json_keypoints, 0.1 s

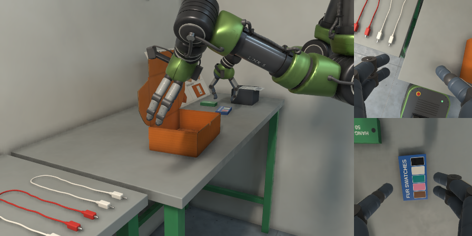R 560 -402 72, 3 -16 -99, -98 -18 0, 61, tips 0 -40 146, 12 39 147, -12 38 147. L 425 339 195, 42 8 -90, 24 -97 3, 69, tips 0 44 145, 12 -43 147, -12 -43 147. Base. Camera 39 954 387, 47 -84 -28, -87 -49 -1
{"right": {"points": [556.4, -383.2, 190.3, 599.6, -395.1, 71.9, 519.9, -409.3, 71.9], "thumb": [0.0, -39.6, 145.5], "index": [11.5, 38.6, 146.5], "middle": [-11.5, 38.3, 146.9]}, "left": {"points": [374.4, 329.7, 303.3, 435.9, 295.4, 196.3, 414.7, 382.3, 193.7], "thumb": [0.0, 43.6, 145.2], "index": [11.5, -43.0, 146.9], "middle": [-11.5, -42.9, 146.7]}, "base": [0.0, 0.0, 0.000]}

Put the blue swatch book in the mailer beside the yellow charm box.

{"right": {"points": [556.6, -381.6, 168.6, 606.9, -392.5, 50.1, 512.3, -408.6, 50.2], "thumb": [0.0, -49.6, 145.5], "index": [11.5, 48.6, 146.5], "middle": [-11.5, 48.3, 146.9]}, "left": {"points": [374.6, 329.7, 303.3, 436.2, 295.4, 196.3, 414.9, 382.3, 193.7], "thumb": [0.0, 44.6, 145.2], "index": [11.5, -43.3, 147.0], "middle": [-11.5, -43.2, 146.8]}, "base": [0.2, 0.0, 0.000]}
